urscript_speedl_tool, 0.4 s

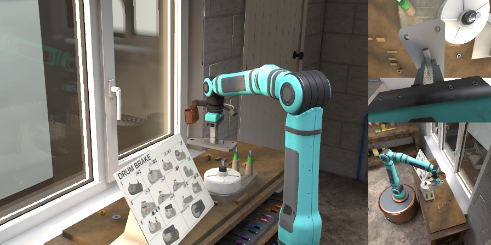R 128 657 1802, 0 100 0, -37 0 -93, 14. Base. Camera 1564, 0 31 95, 100 -1 0

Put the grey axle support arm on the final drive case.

speedl(in_tool([0.090, 0.042, -0.005, 0.00, -0.01, -1.31]), a=5)
rq_move(255)
set_base([0.000, 0.000, 0.000])
